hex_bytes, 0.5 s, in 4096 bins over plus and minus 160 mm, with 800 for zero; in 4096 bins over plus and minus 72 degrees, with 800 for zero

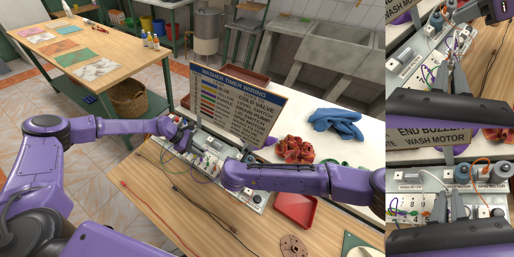R 194 633 348, 32 73 60, 88 0 -47, 12. L 35 619 393, 75 64 -17, -22 0 -98, 12. Base. Camera 800, 0 76 65, 100 0 0

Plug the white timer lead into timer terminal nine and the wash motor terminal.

8897FB9D6800800800FFF7C061C798800800800FFF800800800
